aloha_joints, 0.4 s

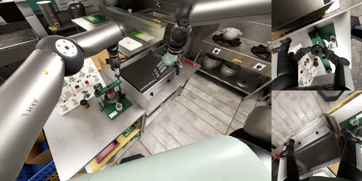R joints -41 138 42 108 -69 29 56, 514 -303 332, 0 0 -100, 0 100 0, 126, tips 0 -75 145, 23 74 147, 0 74 147, -23 74 147. L joints 105 -17 -132 35 -74 46 146, 666 -18 261, 0 1 -100, -100 -6 0, 28, tips 0 24 145, 23 -76 146, 0 -21 147, -23 -76 146. Torso joints 856. Base. Camera 131 -21 727, 61 -15 -78, -24 -97 0
[1.829, -0.293, -2.309, 0.602, -1.289, 0.796, 2.546, 0.22, 0.000, 0.024, 0.145, 0.023, -0.076, 0.146, 0.000, -0.021, 0.147, -0.023, -0.076, 0.146, -0.723, 2.407, 0.731, 1.876, -1.199, 0.502, 0.978, 1.00, 0.000, -0.075, 0.145, 0.023, 0.074, 0.147, 0.000, 0.074, 0.147, -0.023, 0.074, 0.147, 0.856, 0.000, 0.000, 0.000]

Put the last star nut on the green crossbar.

[1.835, -0.272, -2.271, 0.634, -1.298, 0.758, 2.550, 0.10, 0.000, 0.013, 0.142, 0.023, -0.077, 0.146, 0.000, -0.003, 0.140, -0.023, -0.078, 0.145, -0.723, 2.407, 0.732, 1.876, -1.199, 0.502, 0.978, 1.00, 0.000, -0.075, 0.145, 0.023, 0.074, 0.147, 0.000, 0.074, 0.147, -0.023, 0.074, 0.147, 0.856, 0.000, 0.000, 0.000]
